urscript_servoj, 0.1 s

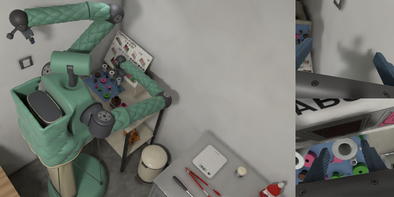R joints 75 7 -90 99 -106 90 -88, 623 226 121, 0 0 -100, 0 -100 0, 56. L joints 134 -14 9 137 -149 -96 -158, 7 365 749, 23 51 -83, -12 86 50, 110. Torso joints 757. Base. Camera -418 -879 1713, 52 38 -76, 72 -68 15
servoj([1.3060, 0.1284, -1.5790, 1.7265, -1.8463, 1.5708, -1.5383]) # right
rq_move(125) # right
servoj([2.3345, -0.2411, 0.1606, 2.3910, -2.5943, -1.6669, -2.7648]) # left
rq_move(0) # left
set_torso([0.757])
set_base([0.000, 0.000, 0.0000])

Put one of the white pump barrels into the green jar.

servoj([1.3062, 0.1281, -1.5787, 1.7255, -1.8453, 1.5713, -1.5390]) # right
rq_move(163) # right
set_base([0.000, 0.000, 0.0003])
